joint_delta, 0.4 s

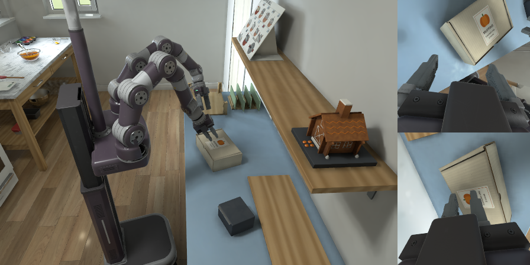R joints -26 17 34 107 79 -20 46, 470 -72 180, 52 -11 -85, -83 18 -53, 25. L joints 16 41 14 84 -137 -56 95, 517 185 199, 6 -57 -82, -65 -64 40, 94. Torso joints 816. Base. Camera 49 -1109 997, 26 77 -58, 95 -31 0

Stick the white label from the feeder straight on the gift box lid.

R546500699337253523652475 B500500500
